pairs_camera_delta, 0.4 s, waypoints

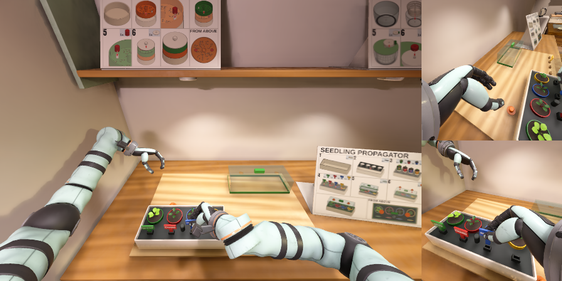R -61 261 456, -66 64 40, 3 -51 86, 0, tips 12 33 104, 17 44 106, 3 46 105. L -223 117 584, 44 90 -3, -64 29 -71, 32, tips 12 -17 104, 18 -61 105, 4 -62 105. Base. Camera 596, 0 -86 -51

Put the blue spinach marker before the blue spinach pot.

R: position x=-1 y=+9 z=+4 rotation rx=-0.1 ry=+4.3 rz=+1.9 thumb thumb_x=+2 thumb_y=+11 thumb_z=-4 index index_x=+0 index_y=-8 index_z=-3 middle middle_x=+0 middle_y=-3 middle_z=-1 | L: position x=+0 y=+0 z=+0 rotation rx=+0.1 ry=-0.3 rz=-0.2 grip=+1 thumb thumb_x=+0 thumb_y=+0 thumb_z=+0 index index_x=+0 index_y=+0 index_z=+0 middle middle_x=+0 middle_y=+0 middle_z=+0 | base forward=+1 left=+1 turn_left=+0.0
